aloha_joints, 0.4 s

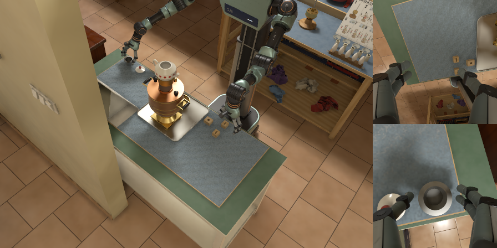R joints 2 43 59 50 -42 73, 479 -614 59, 45 -13 -88, -14 -99 7, 84, tips 0 -51 146, 12 51 147, -12 50 147. L joints 56 10 52 6 -108 68, 660 331 313, 1 1 -100, -27 -96 -1, 92, tips 0 55 145, 12 -55 146, -12 -54 147. Torso joints 860. Base. Camera 1623 793 1664, -48 -37 -80, -64 77 4
[0.975, 0.174, 0.913, 0.098, -1.882, 1.184, 0.73, 0.000, 0.055, 0.145, 0.012, -0.055, 0.146, -0.012, -0.054, 0.147, 0.041, 0.745, 1.030, 0.878, -0.732, 1.273, 0.67, 0.000, -0.051, 0.146, 0.012, 0.051, 0.147, -0.012, 0.050, 0.147, 0.860, 0.000, 0.000, 0.000]

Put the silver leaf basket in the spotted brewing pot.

[0.975, 0.174, 0.913, 0.098, -1.883, 1.185, 0.73, 0.000, 0.056, 0.145, 0.012, -0.055, 0.146, -0.012, -0.055, 0.147, 0.039, 0.744, 1.032, 0.875, -0.732, 1.277, 0.46, 0.000, -0.039, 0.146, 0.012, 0.035, 0.147, -0.012, 0.035, 0.147, 0.860, 0.000, 0.000, 0.000]
